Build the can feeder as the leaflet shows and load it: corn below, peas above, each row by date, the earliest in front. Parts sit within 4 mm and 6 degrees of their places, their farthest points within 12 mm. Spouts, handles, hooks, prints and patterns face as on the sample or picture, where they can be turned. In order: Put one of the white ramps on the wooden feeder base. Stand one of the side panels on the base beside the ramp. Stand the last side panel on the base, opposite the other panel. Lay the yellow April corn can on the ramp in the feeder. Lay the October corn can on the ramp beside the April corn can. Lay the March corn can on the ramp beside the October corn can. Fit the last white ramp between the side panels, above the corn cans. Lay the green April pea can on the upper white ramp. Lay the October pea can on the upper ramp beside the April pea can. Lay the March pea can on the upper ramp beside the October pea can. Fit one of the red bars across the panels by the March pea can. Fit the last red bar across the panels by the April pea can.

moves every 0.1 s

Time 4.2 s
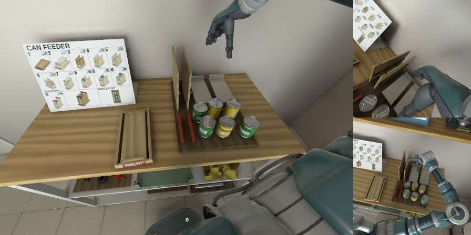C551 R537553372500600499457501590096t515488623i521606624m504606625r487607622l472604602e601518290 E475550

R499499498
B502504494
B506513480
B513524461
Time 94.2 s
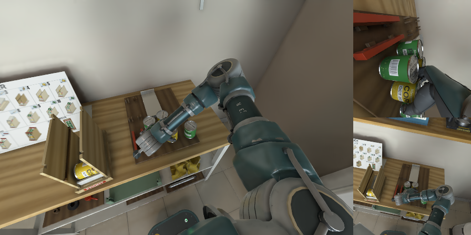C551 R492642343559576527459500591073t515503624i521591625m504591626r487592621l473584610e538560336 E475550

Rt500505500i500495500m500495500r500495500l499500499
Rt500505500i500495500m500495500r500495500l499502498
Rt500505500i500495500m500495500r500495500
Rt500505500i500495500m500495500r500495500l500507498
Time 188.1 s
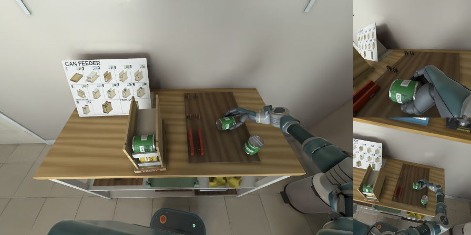C552 R567645357425562478473501596057t516505625i521577625m504577625r488573622l473574609e606588267 E509552

hold
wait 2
Rt500520499i500489499m500494499r500497499
Rt499500500i500499500m500499500r500499500
Rt500499500i500501500m500501500r500501500l500501500
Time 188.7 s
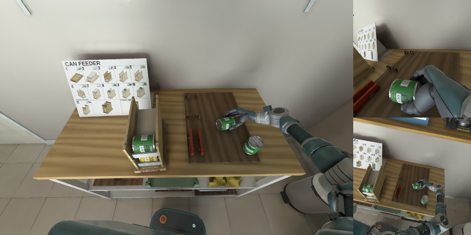C552 R567646357425562478473501596059t515504625i521578626m503577626r487574622l473574609e606589267 E509552

Rt500499500i500502500m500502500r500502500l500502500
Rt501500500i500503500m500503500r500503500l500503500
R499498499500500499500t501499500i500503500m500503500r500503500l500504500
R497498499499500494500t500494500i500511500m500511500r500511500l500512500
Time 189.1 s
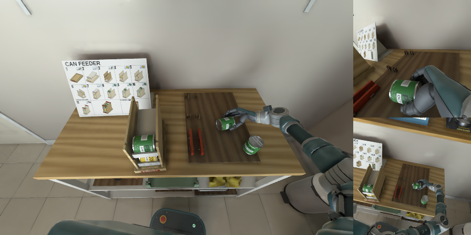C552 R567645357425563478473501596064t516502625i521581626m503581626r487577622l473577609e606588267 E509552

R494498498499499488500t500496500r500515500l500513500
R491497497498498479500t499499500
R487497496497497471500t500503500
R484496497496495466500t500505500m501501500l500503499
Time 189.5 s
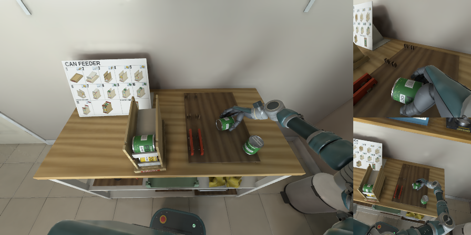C552 R565646356442577475472510595077t515498625i521590626m503590626r487591622l473590609e609579268 E509552

R483496497496493465500
R484497497497492465500e489468528
R486499497497492468500e485471528
R489499498498493476500
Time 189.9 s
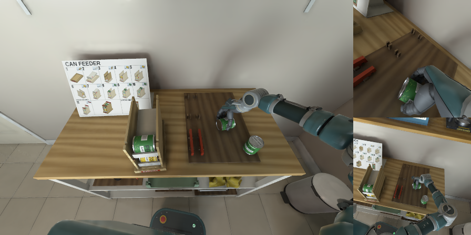C552 R561645355489594467472529592073t516503625i521590626m504591626r487591622l472592608e606565279 E509552

R493499498499495484500
R497499498499498492500
hold
hold
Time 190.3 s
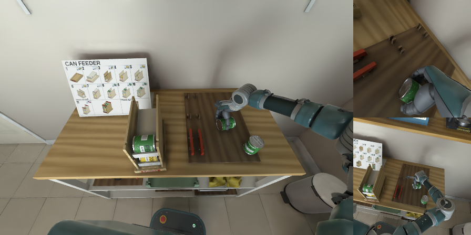C552 R560645354510593465474536590073t516503625i521590626m504591626r487591622l472593608e603562283 E509552

hold
Rt499502500i500499500m500497500r500498500l500498501
Rt499504500i500497500m500495500r500496500l500495501
Rt500504500r500496500
Rt500504500i500497500m500495500r500496500l500495500
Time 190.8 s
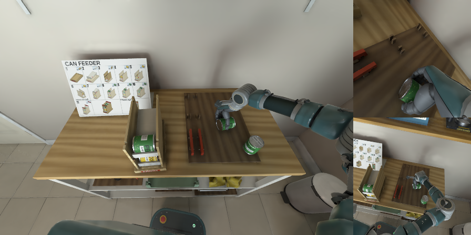C552 R560645354510593465474536589066t515506625i521588626m504587626r487588622l473588609e603562283 E509552

Rt500504500i500497500m500495500r500495500l500495500
Rt500504500i500497500m500495500r500495500l500495500
Rt500499500i500496500m500500499r500495500l500495500
Rr500495500l500495500
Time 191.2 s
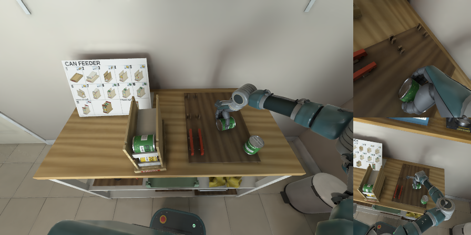C552 R560645354510593465474536589062t515507625i521584626m504584626r487583622l473581609e603562283 E509552

Ri500496500r500500499l500495500
Ri500496500r500501500l500495500
Ri500501500r501500500l500499500
Rt501515499i500494499m500496500r500498500l500504500
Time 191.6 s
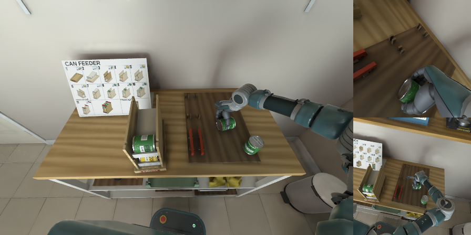C552 R560645354510593465474536589063t515506625i521582626m504584625r487582622l473576609e603562283 E509552

Rt502531496i499486498m500492499r500496500
Rt503540492i499479497m500490499r500495499
R499499499t502538492r500494499
R499495499t502539491i500476496m500487498l500497500
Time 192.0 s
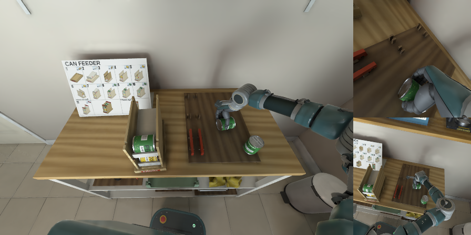C552 R560645354510593465474536590058t516510625i520583625m504582625r487581621l473580609e603562283 E509552

R498490499500500499500
R495480498r501494499
R491472497500501499500
R484462496499503499500
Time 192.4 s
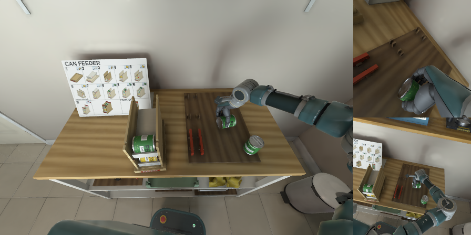C552 R558638354511593465475536590057t516510625i521582626m504582625r488581621l473577609e604559282 E509552

R475457495499503499500t501539490
R464455493499503498500
R457457491498504498500e485476515
R452459490498504499500e481474517
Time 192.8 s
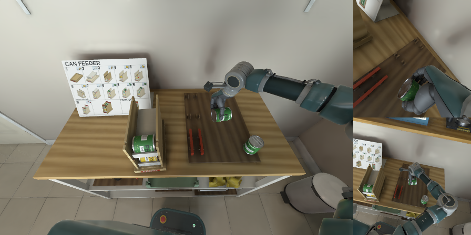C552 R545620351511592463481538590057t516510624i521582626m504582625r488581621l473577609e600551286 E509552

R450462489498503499500
R449464487498503499500
R448465487499503499500
R447466487499502499500
